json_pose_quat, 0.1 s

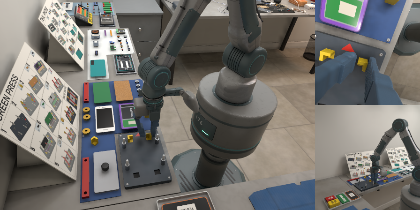R 450 34 36, -1 0 -100, -96 29 1, 22. Base. Camera 754 540 657, -41 -65 -64, -87 49 6
{"arm": {"position": [0.450, 0.034, 0.036], "rotation": [0.005, 0.595, -0.804, -0.005], "gripper": 0.022}, "base": [0.000, 0.000, 0.000]}

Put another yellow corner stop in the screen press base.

{"arm": {"position": [0.442, 0.018, 0.066], "rotation": [0.004, 0.595, -0.804, -0.004]}}
